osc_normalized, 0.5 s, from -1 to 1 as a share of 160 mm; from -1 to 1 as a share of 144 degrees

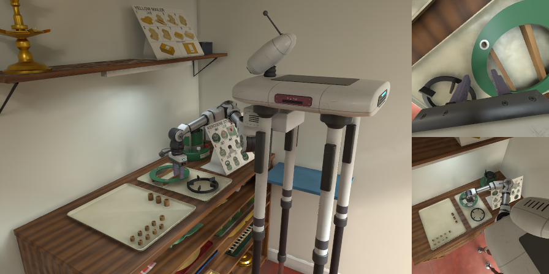R 615 114 912, 0 0 -100, 96 -29 0, 47. Base. Camera -401 1225 1613, 57 -76 -31, -80 -59 -2

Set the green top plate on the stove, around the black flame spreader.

[0.001, 0.006, -0.154, 0.000, 0.000, 0.000, 0.14, 0.000, 0.000, 0.000]
